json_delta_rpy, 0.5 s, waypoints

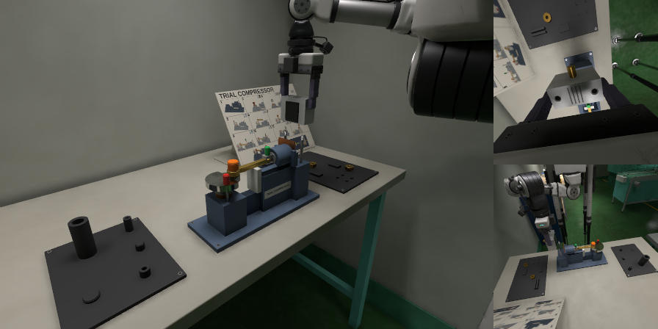R 638 -137 262, 0 0 -100, -100 -7 0, 84. Base. Camera 123 402 382, 75 -54 -38, -59 -81 -2

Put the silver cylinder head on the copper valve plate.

{"arm": {"position": {"x": -16.2, "y": 26.0, "z": -11.2}, "rotation": {"roll": -0.1, "pitch": 0.0, "yaw": 0.7}, "grip": 0.65}}
